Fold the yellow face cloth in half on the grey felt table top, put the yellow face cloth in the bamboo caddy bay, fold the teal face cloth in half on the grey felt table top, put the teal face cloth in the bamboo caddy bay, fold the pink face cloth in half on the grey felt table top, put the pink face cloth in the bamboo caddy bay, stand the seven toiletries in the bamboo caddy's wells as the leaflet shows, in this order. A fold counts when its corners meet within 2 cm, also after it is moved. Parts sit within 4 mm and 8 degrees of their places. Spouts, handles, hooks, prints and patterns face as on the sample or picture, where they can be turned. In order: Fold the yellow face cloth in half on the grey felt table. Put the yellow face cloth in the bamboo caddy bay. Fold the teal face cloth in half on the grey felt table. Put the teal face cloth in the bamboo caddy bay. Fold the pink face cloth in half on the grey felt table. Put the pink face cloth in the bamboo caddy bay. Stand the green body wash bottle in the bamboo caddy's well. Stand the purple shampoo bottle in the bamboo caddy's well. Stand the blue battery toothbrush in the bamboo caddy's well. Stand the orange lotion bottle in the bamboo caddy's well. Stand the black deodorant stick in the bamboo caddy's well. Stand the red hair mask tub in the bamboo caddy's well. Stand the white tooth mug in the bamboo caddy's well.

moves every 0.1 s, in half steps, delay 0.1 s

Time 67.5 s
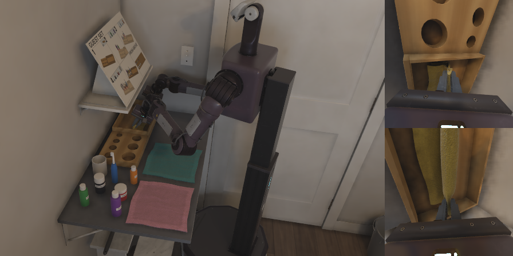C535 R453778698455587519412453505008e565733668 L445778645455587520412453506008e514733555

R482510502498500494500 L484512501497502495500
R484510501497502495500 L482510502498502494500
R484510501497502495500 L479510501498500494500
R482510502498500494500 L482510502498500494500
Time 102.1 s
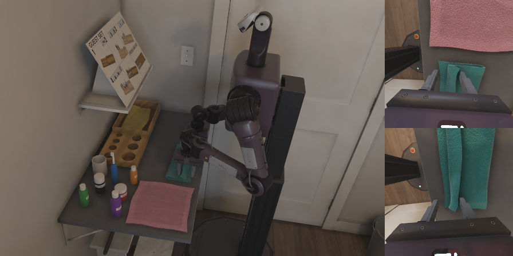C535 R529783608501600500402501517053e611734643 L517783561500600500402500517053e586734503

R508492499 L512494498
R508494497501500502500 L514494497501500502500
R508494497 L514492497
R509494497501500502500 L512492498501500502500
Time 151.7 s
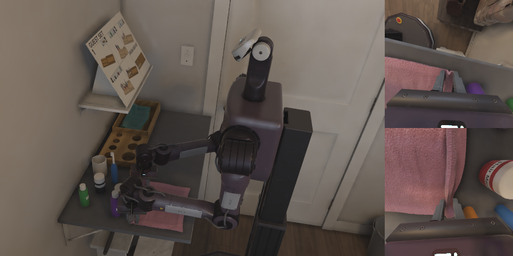C535 R471788541499599512400500498020e555738567 L465788492500599512400500498020e552739465

hold
hold
L500504500
R503506501500500500493 L500506500500500500493
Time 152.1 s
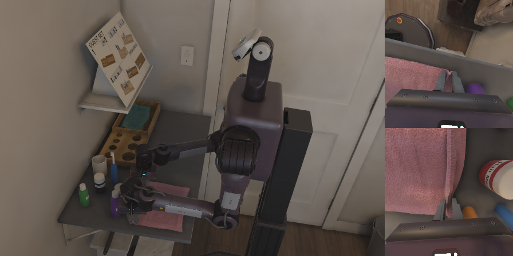C535 R471788541500599512400500498015e554738567 L465788492500599512400500498015e552739465

R503506501500500500493 L500506500500500500493
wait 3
R500504500
hold
R501506502
hold
hold
R500504500
hold
R501506502
hold
hold
R500504500
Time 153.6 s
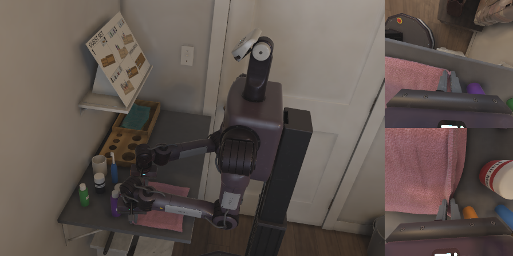C535 R471788541500599512400500498008e554738567 L465788492500599512400500498007e552739465

hold
R501506502
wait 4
R500504500
hold
R501506502
hold
L500504500
R500504500
L502506499
R501506502
hold
hold
R501504502
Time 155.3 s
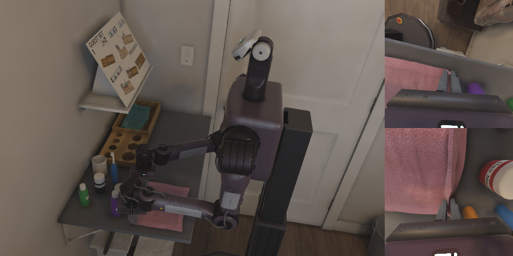C535 R471788541500599512400500498008e554738567 L465788492500599512400500498007e552739465

hold
hold
R501506502
hold
hold
hold
R500504500
hold
R501506502
hold
hold
R501504502
hold
hold
R501506502
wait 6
R502500499 L502502499501500502500
R502494499501502502500 L504498499
R504488499499502504500 L506490498499500504500
R508480498500500506500 L510480497499500504495
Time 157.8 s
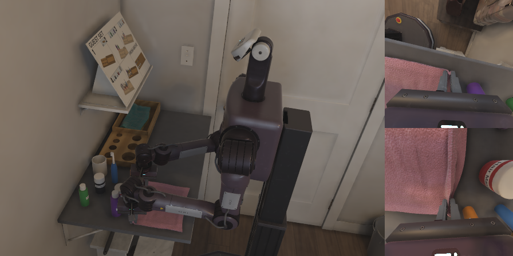C535 R471787541499599512400499499007e555738568 L465788491499599512400499498007e553739464

R510472497500500506500 L512474498500502506500
R510470499500502506500 L514472498501502508500
R512470498501502508500 L514472498499500509500
R514472498501502510500 L514472498499502509500
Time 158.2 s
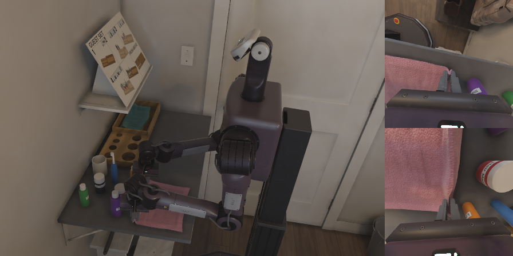C535 R472782540494599512400494499007e557738571 L467782491494599512400494499004e558739463

R516474499501502510500 L516472499501502510500
R518474496499502511500 L518474498501502510500
R520476498499502511500 L518476496499502511500
R522480497501502508500 L520480498499502511500
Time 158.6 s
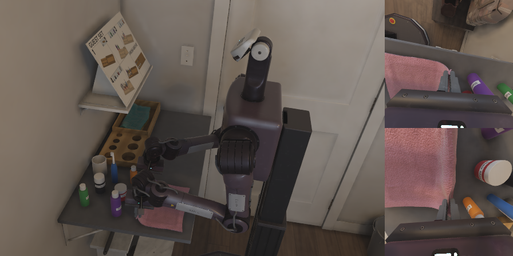C535 R476776540486598512401486501007e561738577 L471776490487598512401486500004e563739459

R522484497501502508500 L525484498501502510500
R526486496501502510500 L526486496501504510500
R528488497501502510500 L528488497501504510500
R528490497501502510500 L528490497501502510500
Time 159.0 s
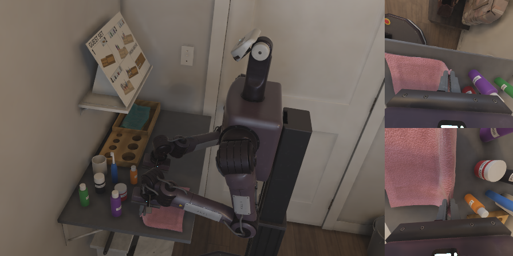C535 R481772539479597513402479502007e564737584 L476773490479597513402479502004e571737453

R530494496501504508500 L530494496501502508500
R530498496501504508500 L530498494501502508500
R528500495500502506500 L528500495501502508500
R530502494500502506500 L530502494500502506500
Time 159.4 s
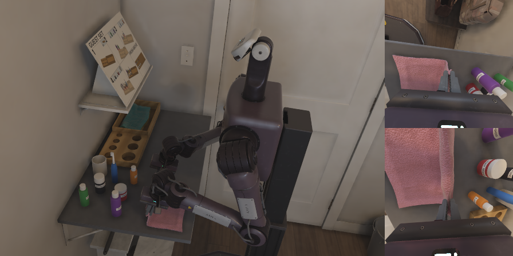C535 R487772538473595514404473504007e565734592 L482772489473595513404473503004e576735442

R530504494500502506500 L530504494500502506500
R530504494499502504500 L530506496502502506500
R530506494499502504500 L530506496502502506500
R528508497500502506500 L528506495500502506500
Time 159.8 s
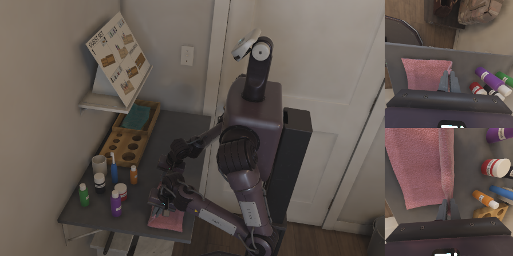C535 R493772537470594515405469506007e565731599 L488773488469594514405469504004e577730426

R528510497 L526510496500502506500
R526512496501500504500 L527512498502502506500
R526514496501502504500 L527514500501502504500
R527516498499502504500 L527516498501502504500
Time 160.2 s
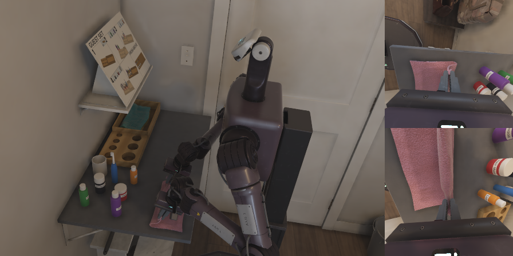C535 R499775536466593516406465506007e563727605 L494775487466593515407465506004e567722407

R527518498499500504500 L525518498501502504500
R525518498501500504500 L525518498501500504500
R523518499 L524520496499500504500
R522520497501500502500 L522522497
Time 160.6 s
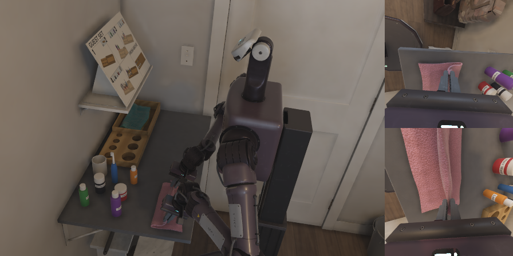C535 R504779536464592516408462506007e559723609 L499779487463592516408462506004e551713395

R520520498 L518518498
R515516499 L516514499501500502500
R513510500 L513512500
R508506499 L508508499
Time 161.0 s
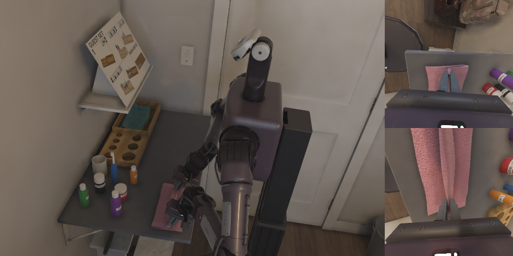C535 R508783535463591516408462506007e556722610 L503783486462591516408461506004e546711394

R506504498
hold
hold
R503498501499500503500
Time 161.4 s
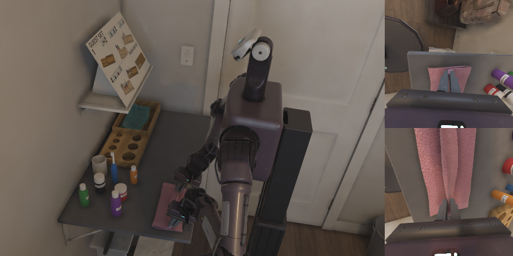C535 R508784535463592516408462506007e556722610 L503784486462591516408461506004e546711394

hold
L503500501
hold
R502500499
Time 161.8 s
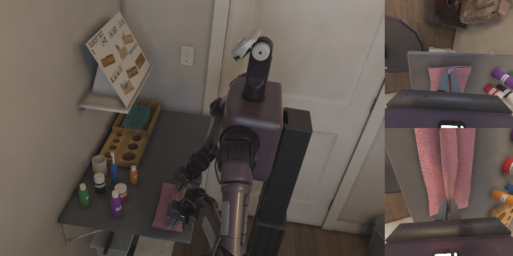C535 R508784535462591516408461507007e555721611 L503784486462591516408461506004e546711394

R502500499500500500513 L502498499500500500516
hold
hold
L503500501
hold
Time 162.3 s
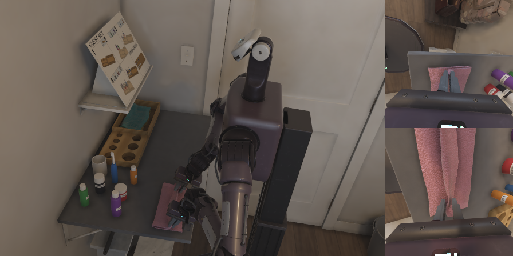C535 R508784535462591516408461507020e555721611 L503784486462591516408461506006e546711394

hold
R503498501500500500504 L503498501500500500504
R503494501499500498500 L503494501499500498500
R502490499501500496507 L503488503499500496507
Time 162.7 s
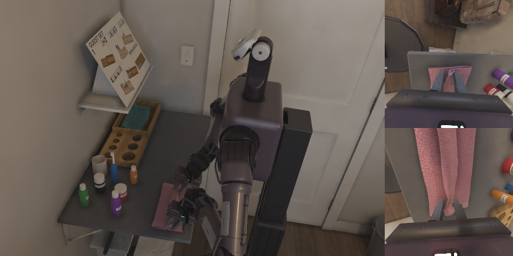C535 R508784535463591516408461507024e556721611 L503784486463591516408461506024e547711394

R504486499499500492500 L504482505500502494500
R504482499499500490509 L506480504499502490509e568522520
R506482500498500488500 L507480502498502486500e603542551
R504482501498502486507 L504480499498502486507e632560594
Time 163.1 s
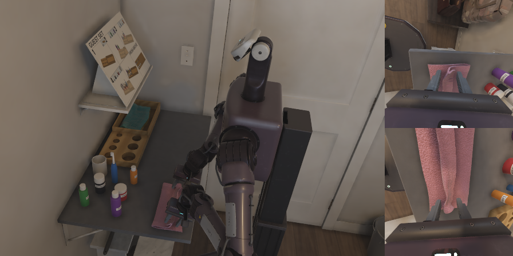C535 R509781535469594515406468507040e564726607 L504780487469594516406467507040e561716399

R504484501497502484500 L504486494495500485500e635562630
R504486501495502485500 L504488494492500484500e614552648
R505488503493502485504 L503490497491502484504
R505490503493502484500 L504490499493502484500
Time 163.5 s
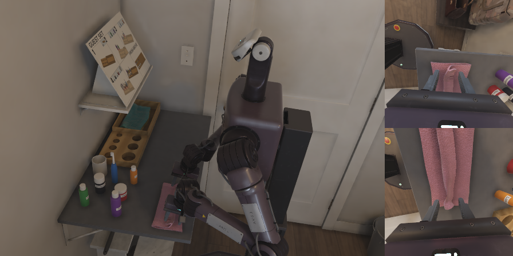C535 R510777535481597512403480509051e574732598 L505777486480597512403479509051e586727429

R502492499493502484500 L503490501493502484500
R504494499494502487500 L503492501493502485500
R504494499497500490500 L502494499494502489500
R502496499498500494500 L502496499496500495500
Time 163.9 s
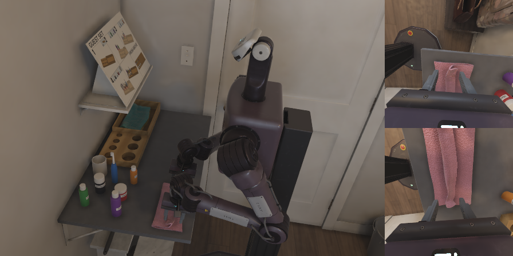C535 R510776535492599507401491511051e579735590 L505776486492599507401491511051e589729448

R502498499499500498503 L502498499497500499503
L502498499500500500500
hold
hold
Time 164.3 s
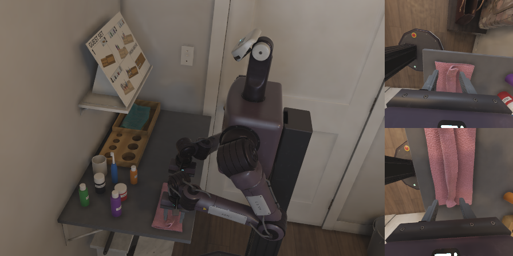C535 R510776535494600506401493511054e579735589 L505775486494600506401493511051e588730449

hold
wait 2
R502502499 L501502502
R500504500499500498500 L499504504
R499506503497502497500 L496506506499500498500
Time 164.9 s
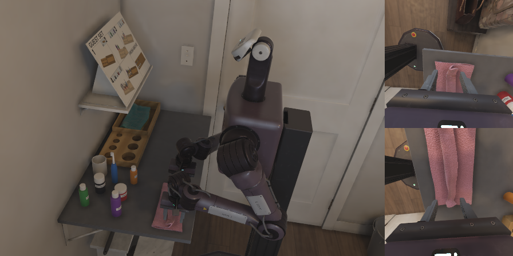C535 R510776535494600506401493511054e579735589 L505776486494600506401493511054e588730448

R499508503 L494508506497500497500
R499510504499500496500 L494510508497500497500
R497512505499500496500 L496512508499500496500
R499512503 L497514505499500496500
